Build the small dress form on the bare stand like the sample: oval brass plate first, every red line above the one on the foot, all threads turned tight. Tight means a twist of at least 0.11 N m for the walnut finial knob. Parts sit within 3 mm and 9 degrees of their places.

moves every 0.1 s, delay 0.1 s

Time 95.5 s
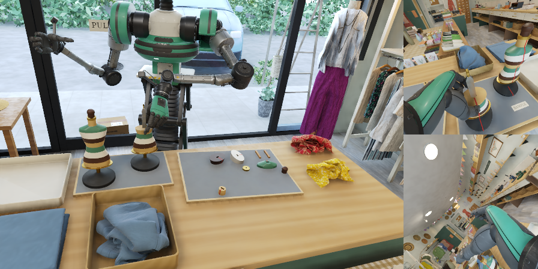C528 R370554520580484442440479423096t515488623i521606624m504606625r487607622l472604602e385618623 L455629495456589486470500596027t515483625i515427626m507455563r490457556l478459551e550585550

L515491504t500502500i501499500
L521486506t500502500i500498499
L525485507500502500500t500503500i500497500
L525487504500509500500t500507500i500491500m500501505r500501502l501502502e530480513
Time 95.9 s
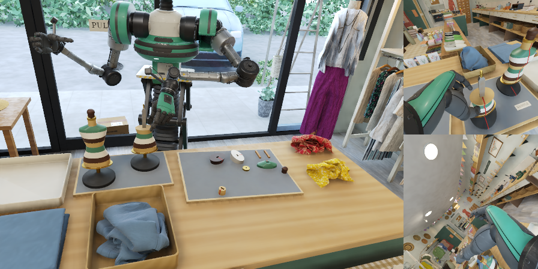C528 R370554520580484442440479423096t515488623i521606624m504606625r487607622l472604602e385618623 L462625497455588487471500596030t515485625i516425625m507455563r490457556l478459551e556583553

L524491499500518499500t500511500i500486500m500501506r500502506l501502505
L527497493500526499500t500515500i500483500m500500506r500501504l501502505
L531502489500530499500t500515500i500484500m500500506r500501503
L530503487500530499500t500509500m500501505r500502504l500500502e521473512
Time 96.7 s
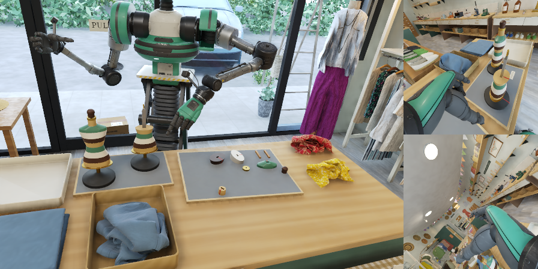C528 R370554520580484442440479423096t515488623i521606624m504606625r487607622l472604602e385618623 L485625492459589518540499592061t515505625i516401626m507456574r490461564l479461558e575564563

L523510494500528500500r500499501l500500502
L525512495500532500500
L526513497499534500500
L526514500499534500500
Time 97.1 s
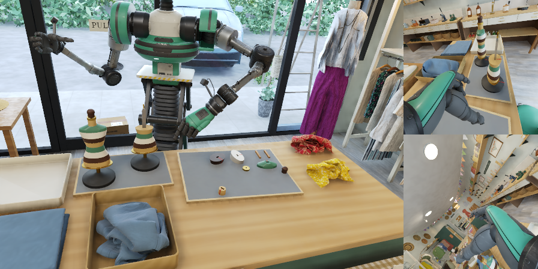C528 R370554520580484442440479423096t515488623i521606624m504606625r487607622l472604602e385618623 L497630491471590533574499567061t515505625i516401626m507456574r490460566l478461560e572568560

L525516503499534499500
L524517505498535499500
L524517508498535499500e473504479
L524518511499534499500e473502481
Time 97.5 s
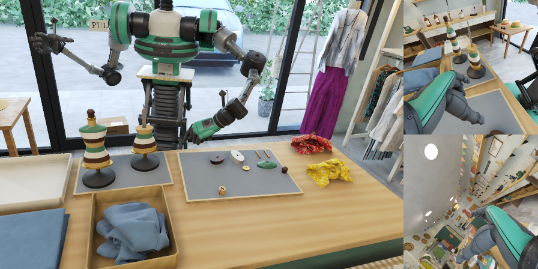C528 R370554520580484442440479423096t515488623i521606624m504606625r487607622l472604602e385618623 L508637493490590542598501522061t515505625i516401626m507456574r490460566l478461560e562573552

L523519514499534499500e475503484
L522520516499534499500e478502487
L522521519499534499500e483502490
L522522520499534499500
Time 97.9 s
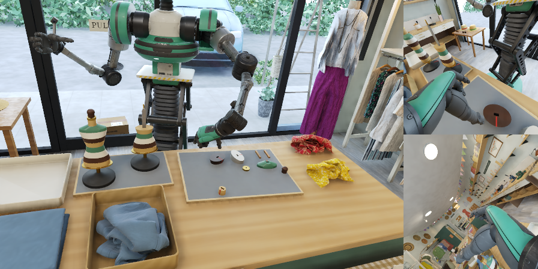C528 R370554520580484442440479423096t515488623i521606624m504606625r487607622l472604602e385618623 L519645499511591540596501472061t515505625i516401626m507456574r490460566l478461560e552574545

L520521519499530499500
L518520518499526499500
L515517513499518499500
L511514508500509499500
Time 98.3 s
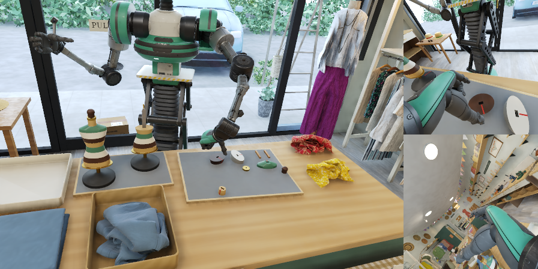C528 R370554520580484442440479423096t515488623i521606624m504606625r487607622l472604602e385618623 L527654507526591531576500435061t515505625i516401626m507456574r490460566l478461560e549576545

L506508504500504500500
L502503501
L501500500
hold
L500500500t500501500
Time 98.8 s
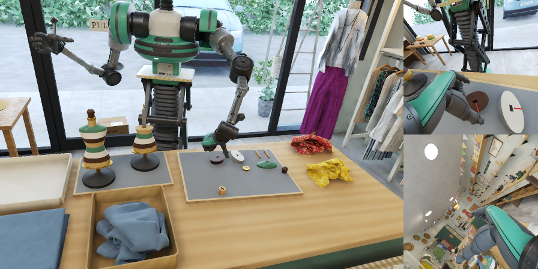C528 R370554520580484442440479423096t515488623i521606624m504606625r487607622l472604602e385618623 L530657508528591530573500431061t515505625i516401626m507456574r490460566l478461560e549577545

L500506500t500495500i500506500
L500515500t500490500i500511500
L500519500500501500500i500510499
L500518499t500491499i500509499
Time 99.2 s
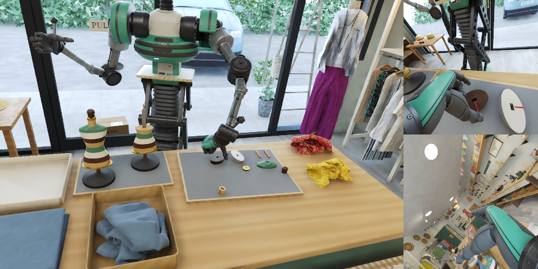C528 R370554520580484442440479423096t515488623i521606624m504606625r487607622l472604602e385618623 L530661508528591530573500431049t515498625i516410626m507456574r490460566l478461560e547579545

L500512499t500491500i500511500
Lt500490499i500513500
L500501500t500490500i500512500
L500500500t500501500i500501500
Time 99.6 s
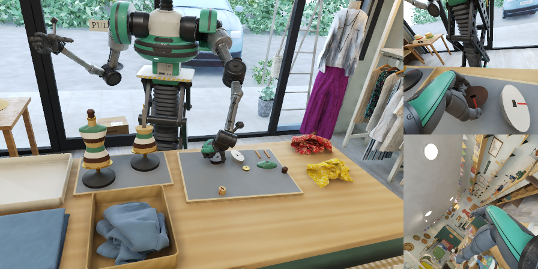C528 R370554520580484442440479423096t515488623i521606624m504606625r487607622l472604602e385618623 L530665508528591530572500431035t515489624i515422626m507456574r490460566l478461560e542582544

Lt500494500i500507499m500500499r500500499l501500498
Lt501486499i501513498m500500497r500500497l501500497
Lt501482498i501516497
Lt501481498i502518497m500500497r500500497l501500497
Lm500500497r500500497
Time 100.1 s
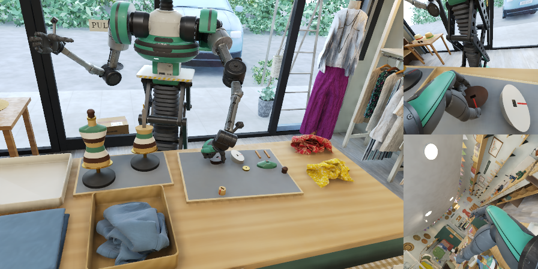C528 R370554520580484442440479423096t515488623i521606624m504606625r487607622l472604602e385618623 L530665508528591529572500431033t515488625i515423625m507456571r491460563l479461557e542582544

Lm500500497l500500498
Lt501481497m500500497r500500497l500500498
hold
L500499500m500500497r499500497l500499498
L500493500
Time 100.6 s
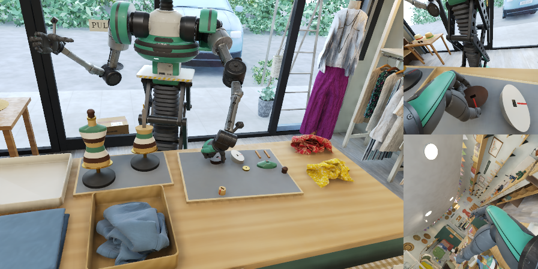C528 R370554520580484442440479423096t515488623i521606624m504606625r487607622l472604602e385618623 L530665508528591529572500431033t515487624i515423625m507456567r491460559l479461554e542582544

L500484500t501482498i502519497m500500497r500499498l500499498
L499477500500495500500e520487502
L498474500500488500500
L495468498500480500500m500499499r499498499l500499499
